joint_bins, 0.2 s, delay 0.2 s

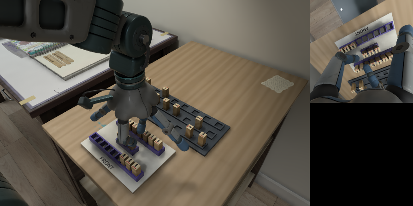R joints 55 -60 4 119 -1 57 -14, 467 -106 83, 0 0 -100, 94 33 0, 22, tips 0 -21 157, 123 0 139, 0 20 157, -122 0 140. Torso joints 459. Base. Camera 236 -398 499, 54 53 -65, 68 -73 -3

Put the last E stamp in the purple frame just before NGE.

117 143 156 88 126 139 64 36 128 128 128 128 128 128 128 128 128 128 128 128 128 128 128 128
